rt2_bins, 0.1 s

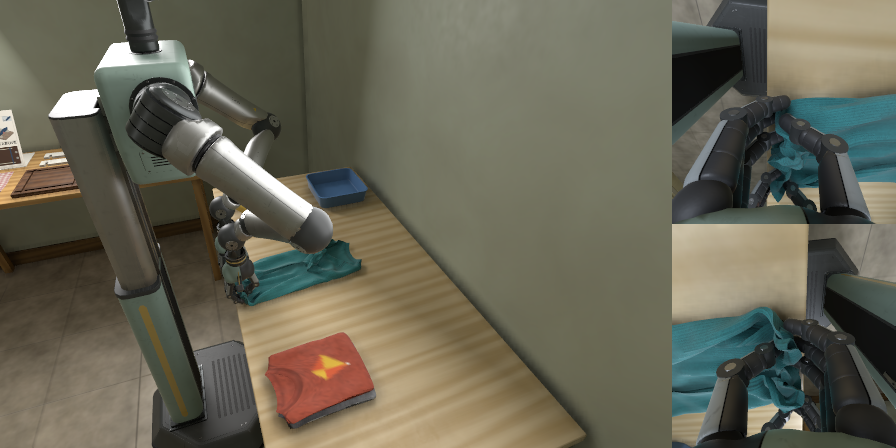R 162 -107 27, 1 6 -100, -100 0 -1, 3, tips 0 -7 142, 23 9 145, 0 13 146, -23 8 144. L 156 25 27, 2 -6 -100, 100 1 2, 0, tips 0 3 141, 23 -2 144, 0 -15 148, -23 -3 144. Base. Camera 134 -1022 897, 28 77 -57, 94 -34 0

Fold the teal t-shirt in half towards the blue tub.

0 130 128 135 130 129 128 255 128 128 128 128 128 128 128 128 128 128 128 128 129 128 135 126 129 128 255 128 128 128 128 128 128 128 128 128 128 128 128 128 128 128
